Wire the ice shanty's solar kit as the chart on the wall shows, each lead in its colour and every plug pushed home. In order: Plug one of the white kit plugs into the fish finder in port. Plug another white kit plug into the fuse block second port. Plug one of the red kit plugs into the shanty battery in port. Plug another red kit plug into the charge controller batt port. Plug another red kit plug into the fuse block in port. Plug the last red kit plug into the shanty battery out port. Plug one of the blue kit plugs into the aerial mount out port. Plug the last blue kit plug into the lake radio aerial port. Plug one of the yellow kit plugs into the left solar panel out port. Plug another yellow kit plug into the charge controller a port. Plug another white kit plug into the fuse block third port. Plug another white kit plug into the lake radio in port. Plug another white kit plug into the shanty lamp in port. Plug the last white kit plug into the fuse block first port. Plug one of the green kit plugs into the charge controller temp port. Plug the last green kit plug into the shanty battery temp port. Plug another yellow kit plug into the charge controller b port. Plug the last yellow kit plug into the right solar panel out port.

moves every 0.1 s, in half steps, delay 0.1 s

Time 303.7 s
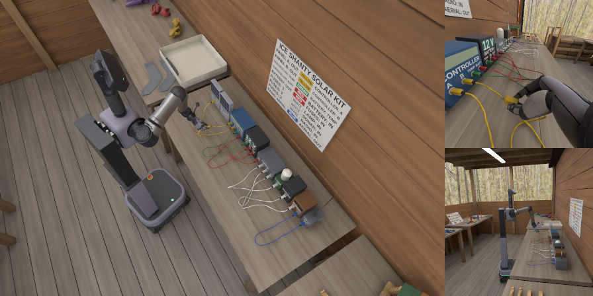C559 R478864511565572522533500406002t514529604i513550605m506538552r492536547e443768493

R506498560500462500500e498506504
Rt502521491i504478490
Rt501513495i502486494r500500499
Rt501510497i502489496
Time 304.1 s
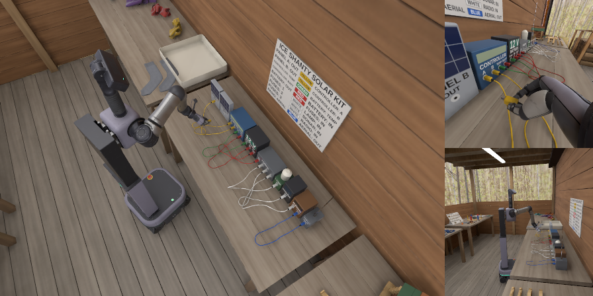C559 R479864521559572535552499415002t514529604i514550605m506538552r492536547e441768494

hold
Ri502489496
hold
hold
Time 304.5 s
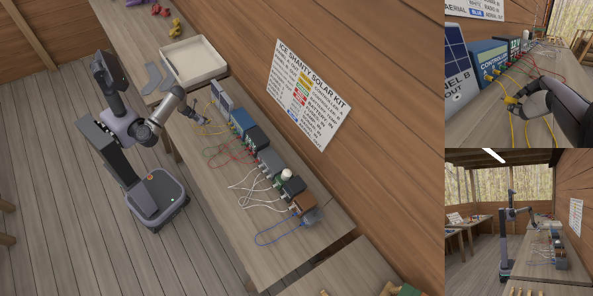C559 R479864521559572536553499415003t513528604i514550605m506538552r492536546e441768494

R499500497
hold
hold
hold
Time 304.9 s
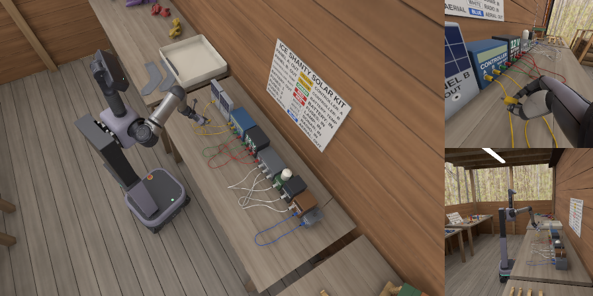C559 R479864521559572536553499415003t513528604i513550605m506538552r492536546e441768494

B500501500
B503509500
B507520500
B509528500
B508525500
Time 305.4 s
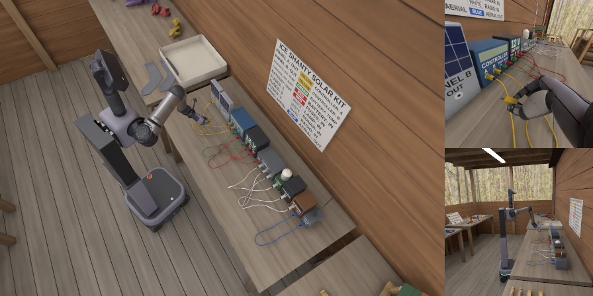C559 R478864523559572536552500415003t513528604i513550605m506538552r492536546e439768497

hold
R504498493
hold
hold
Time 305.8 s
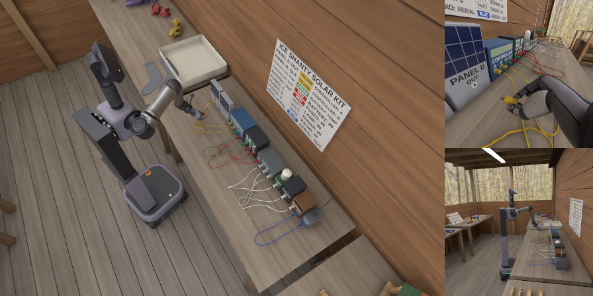C559 R473864531559572536553499415003t513528604i513550605m506538552r492536546e436768504

hold
Rt502512496i501490496r500500501
hold
hold
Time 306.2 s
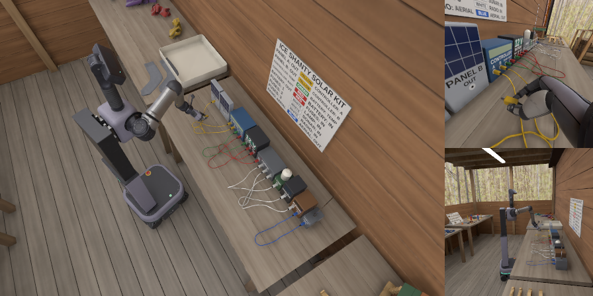C559 R474864530559572536553499415003t513528604i513550605m506538552r492536547e436768503

hold
hold
hold
R525508509
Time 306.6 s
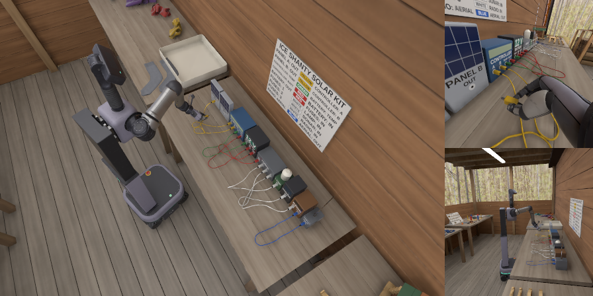C559 R474864530559572536553499415003t513529604i513550605m506538552r492536547e436768503

R552520517502502501500
R584532530502504501500
R601536540501506498500
R601532544t503512496i502488496
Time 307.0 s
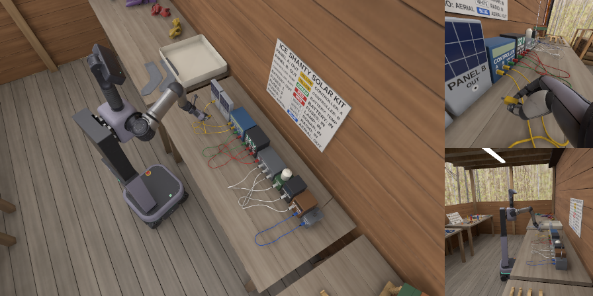C559 R483868533559572535551500414003t513529604i513550605m506538552r492536547e440775502

R589524542t503515495i503485495
R560514528t503518493i503483493
R533506516t502520491i503480491
Rt503523490i504478490
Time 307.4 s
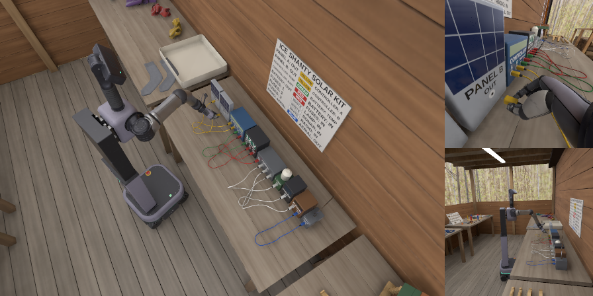C559 R496872539560572534550500413003t514529604i514550605m506538552r492536547e442784501

Rt501515494i502485494
Rt501510497i500489496r500500499
hold
hold
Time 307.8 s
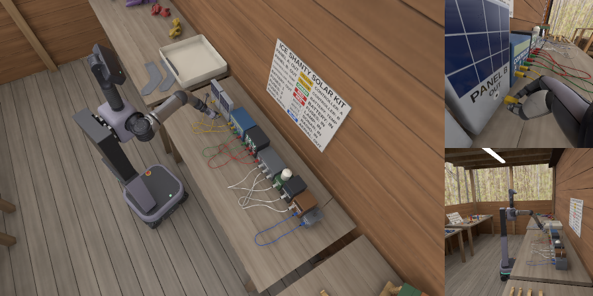C559 R497872540560572535550500413003t514529604i513550605m506538552r492536547e442785501

hold
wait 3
R496498503
hold
hold
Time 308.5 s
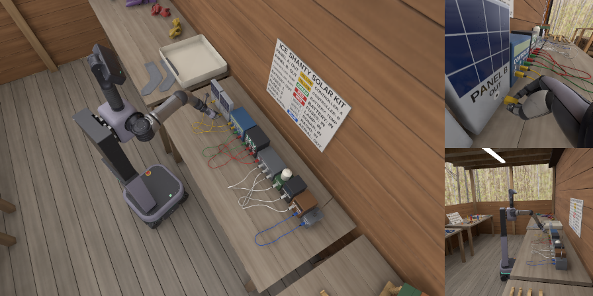C559 R497872540560572535550500413003t514528604i513550605m506538552r492536546e442785501

hold
hold
R503498504500506500500
R509498509501512498500
R510498510
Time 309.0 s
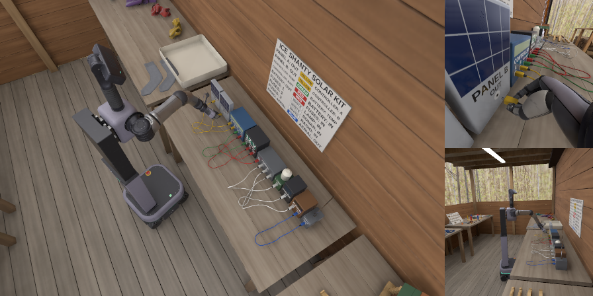C559 R498872540561572534549500413003t514528604i513550605m506538552r492536546e442786501

R511498508
R510498508500504500500
R510496508
R510498508
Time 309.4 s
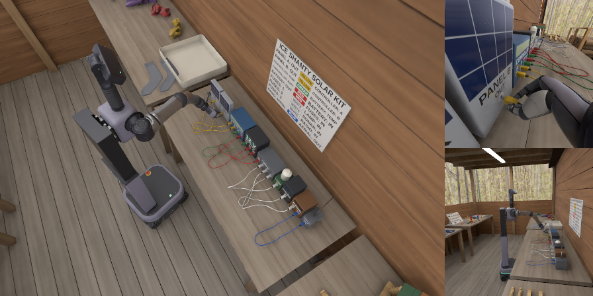C559 R500872542562572531545500411003t514528604i513550605m506538552r492536546e442789501

R511498508
R515498510t500512496i502488496r500500501
R516496513t501515494i503485494
R517496514t502517493i503482492
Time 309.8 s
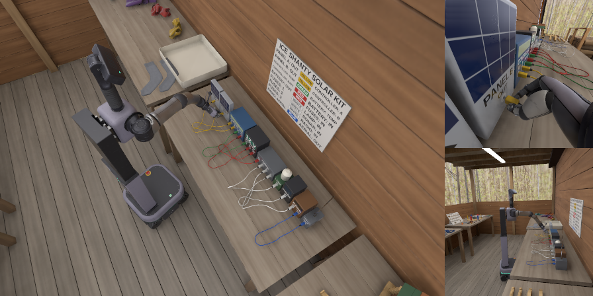C559 R501872543562572531545500410003t513529604i513550605m506538552r492536547e441792501

R516498513t504519492i504479491
R514498512t505521491i505476489
R510498510t504522490i505474487
R511498508t505522490
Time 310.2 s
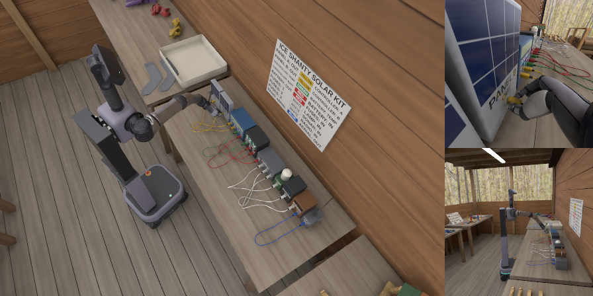C559 R503872543562572530544500410001t512531603i513551605m506538552r492536547e441794501

hold
hold
hold
hold
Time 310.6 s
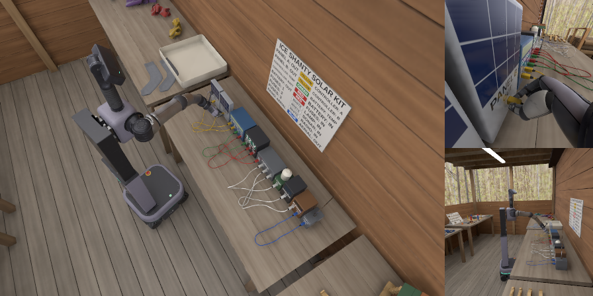C559 R503872544562572530544500410001t512531603i513551605m506538552r492536547e441794501

R510498508
R512500507
hold
hold
R511500508
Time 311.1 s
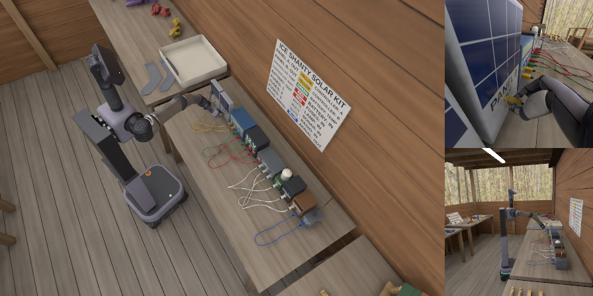C559 R503872543562572530544500410001t511531603i513551605m506538552r492536547e441795501

R513500509
Rt507521491i505474487
hold
R513500509
hold
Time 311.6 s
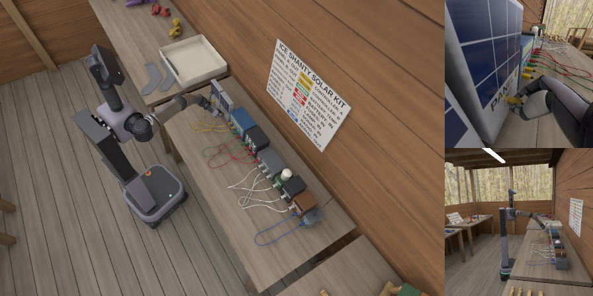C559 R503872544562572530544500410001t511531603i513551605m506538552r492536547e441795501

hold
R506500506
R499500502
R496500500
R493498496t506516493i504480491
R492498498t501506498i501493498
